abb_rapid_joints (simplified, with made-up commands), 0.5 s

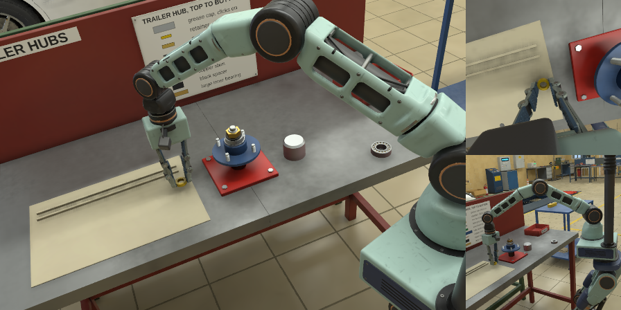R joints -23 53 1 68 -1 59 39, 604 255 893, 0 1 -100, -25 -97 -1, 28. Torso joints 358. Base. Camera -215 567 1619, 68 -39 -62, -59 -80 -13
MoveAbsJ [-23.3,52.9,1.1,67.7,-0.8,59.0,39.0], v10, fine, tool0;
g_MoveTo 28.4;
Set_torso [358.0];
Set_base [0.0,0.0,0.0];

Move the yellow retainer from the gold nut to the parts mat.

MoveAbsJ [-23.2,54.3,1.1,68.1,-0.7,57.0,38.9], v40, fine, tool0;
g_MoveTo 0.0;
Set_base [0.1,0.0,0.0];
